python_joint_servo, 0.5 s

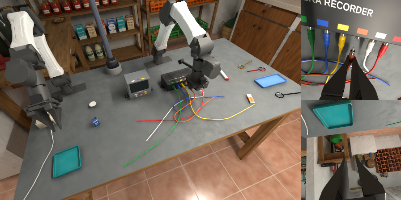R joints -2 -9 117 22 90 -2, 450 -312 153, 76 -2 -65, 0 100 -3, 19. L joints -1 27 89 61 90 -7, 414 309 41, 5 0 -100, 11 99 0, 10. Camera 872 -115 599, -63 26 -73, 44 90 -6
right.servo_j([-0.028, -0.152, 2.047, 0.377, 1.565, -0.042])
right.gripper.move(0.019)
left.servo_j([-0.013, 0.464, 1.561, 1.063, 1.569, -0.119])
left.gripper.move(0.010)

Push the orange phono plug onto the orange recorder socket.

left.servo_j([-0.018, 0.441, 1.598, 1.052, 1.562, -0.128])
left.gripper.move(0.000)
